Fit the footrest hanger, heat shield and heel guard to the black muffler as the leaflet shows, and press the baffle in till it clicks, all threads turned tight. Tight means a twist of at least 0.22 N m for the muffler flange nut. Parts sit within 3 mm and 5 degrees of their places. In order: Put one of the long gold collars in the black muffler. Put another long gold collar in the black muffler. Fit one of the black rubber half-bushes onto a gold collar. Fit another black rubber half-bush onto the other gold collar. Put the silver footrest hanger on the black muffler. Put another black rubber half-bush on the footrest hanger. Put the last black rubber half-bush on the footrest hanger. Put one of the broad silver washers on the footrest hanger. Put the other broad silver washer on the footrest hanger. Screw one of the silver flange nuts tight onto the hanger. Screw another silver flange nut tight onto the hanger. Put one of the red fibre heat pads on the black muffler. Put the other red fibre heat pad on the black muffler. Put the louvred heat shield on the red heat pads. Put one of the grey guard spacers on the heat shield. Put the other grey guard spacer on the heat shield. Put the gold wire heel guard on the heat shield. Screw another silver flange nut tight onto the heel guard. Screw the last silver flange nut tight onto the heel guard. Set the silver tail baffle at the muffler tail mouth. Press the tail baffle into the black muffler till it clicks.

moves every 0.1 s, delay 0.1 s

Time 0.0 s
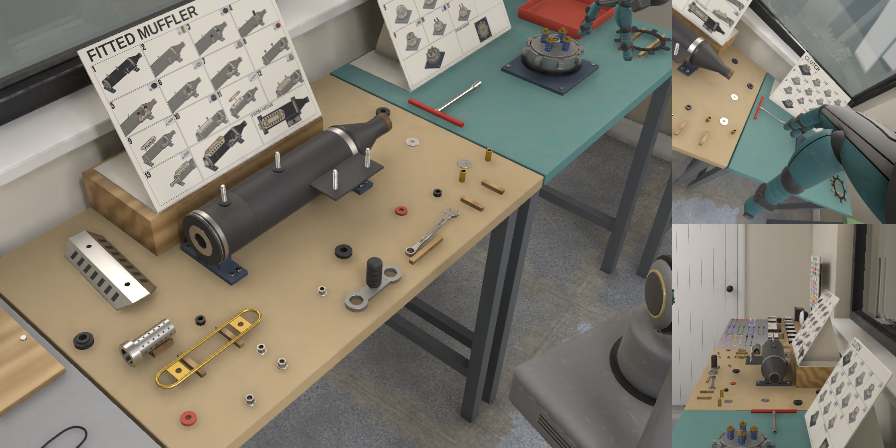C541 R611663551500600500450500587081t513490603i518589604m503590605e620632453

hold
Rm500499500
Ri498500500m500484499
Ri496500500m500463488
Ri496500500m501453468
Ri497500500m502464463
Rm501484473
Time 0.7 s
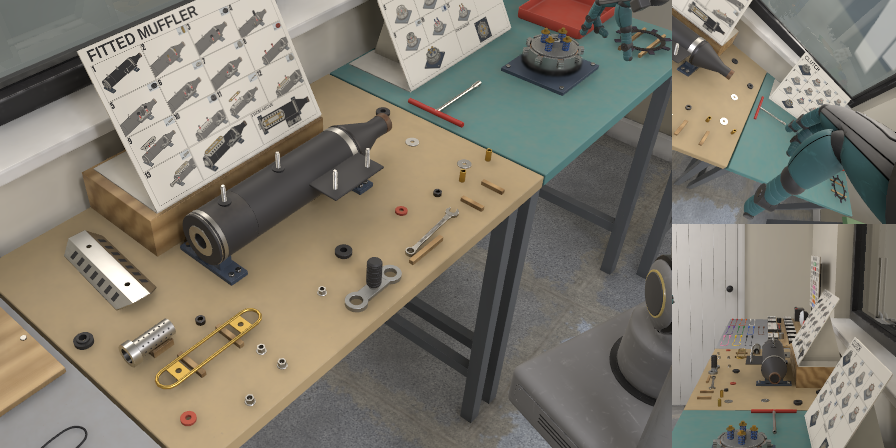C541 R611663551500600500450500587065t513490603i514589604m504545585e620632453

Rm501496488
Rm500499494
Rm500500496
Rm500500497 B502503503
B509510509
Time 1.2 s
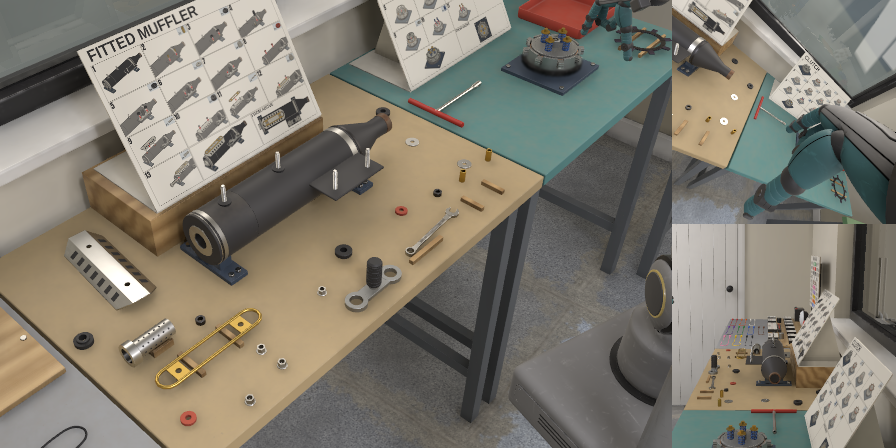C541 R611663551500600500450500587061t513489603i513589604m505537563e620632453

B517520518
B525529527
B532537535
B536543540
R498500500 B539547544
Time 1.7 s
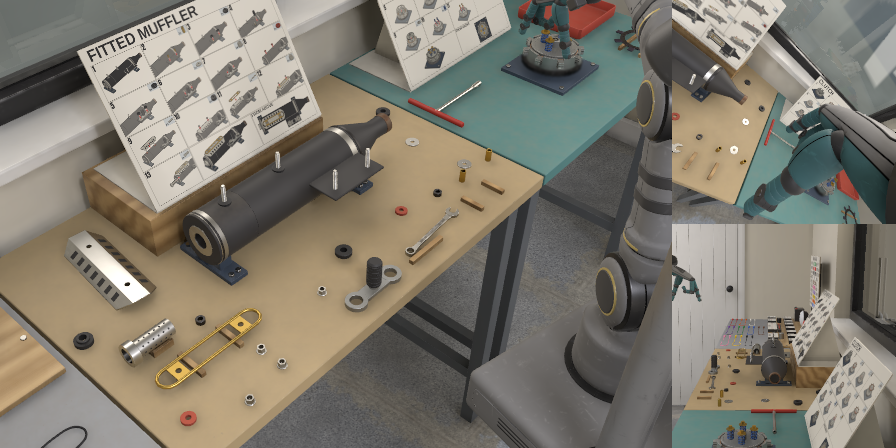C541 R581663552500600500442500581061t513489603i513589604m505537562e602632456

B540548545
B539547544
B536544541
B532538536
B526530529
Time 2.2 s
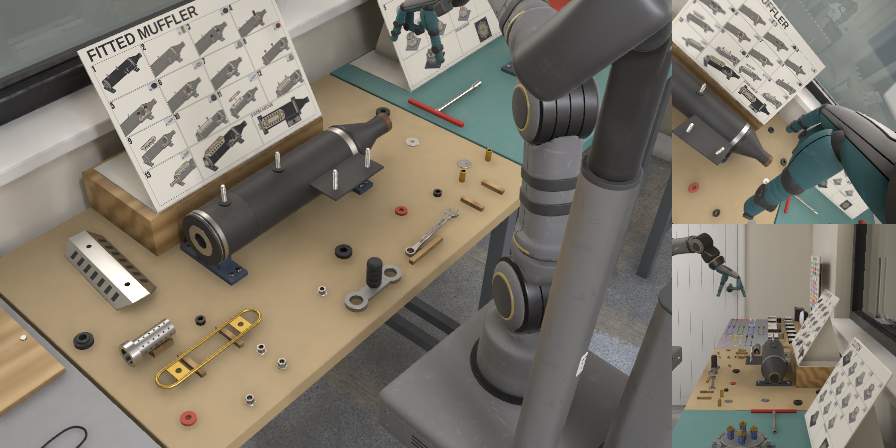C541 R529663547500600500430500571061t513489603i513589604m505537562e565632455

B519522520
B510512511
hold
hold
hold
